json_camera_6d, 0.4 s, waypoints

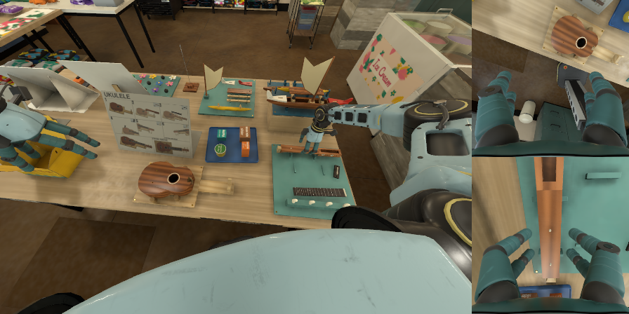R 347 -52 782, 0 52 85, -10 85 -52, 54, tips 19 -35 131, 19 35 131, -19 35 131, -19 -35 131. L -415 -6 374, 0 53 85, 97 -22 14, 112, tips 19 66 131, 19 -66 131, -19 -66 131, -19 66 131. Base. Head -15 58. Camera 1497, 0 -53 -85
{"right": {"position": [0.347, -0.052, 0.782], "rotation": [0.995, 0.080, -0.054, -0.096, 0.849, -0.520], "gripper": 0.054, "thumb": [0.019, -0.035, 0.131], "index": [0.019, 0.035, 0.131], "middle": [-0.019, 0.035, 0.131], "ring": [-0.019, -0.035, 0.131]}, "left": {"position": [-0.415, -0.006, 0.374], "rotation": [-0.258, -0.819, 0.513, 0.966, -0.218, 0.138], "gripper": 0.112, "thumb": [0.019, 0.066, 0.131], "index": [0.019, -0.066, 0.131], "middle": [-0.019, -0.066, 0.131], "ring": [-0.019, 0.066, 0.131]}, "base": [0.000, 0.000, 0.000], "head": [-0.261, 1.011]}

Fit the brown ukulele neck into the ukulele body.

{"right": {"position": [0.347, -0.044, 0.795], "rotation": [0.995, 0.084, -0.047, -0.096, 0.848, -0.522], "gripper": 0.054, "thumb": [0.019, -0.035, 0.131], "index": [0.019, 0.035, 0.130], "middle": [-0.019, 0.035, 0.130], "ring": [-0.019, -0.034, 0.131]}, "left": {"position": [-0.415, -0.006, 0.374], "rotation": [-0.258, -0.820, 0.512, 0.966, -0.218, 0.138], "gripper": 0.112, "thumb": [0.019, 0.066, 0.131], "index": [0.019, -0.066, 0.131], "middle": [-0.019, -0.066, 0.131], "ring": [-0.019, 0.066, 0.131]}, "base": [0.000, 0.000, 0.000], "head": [-0.259, 1.010]}
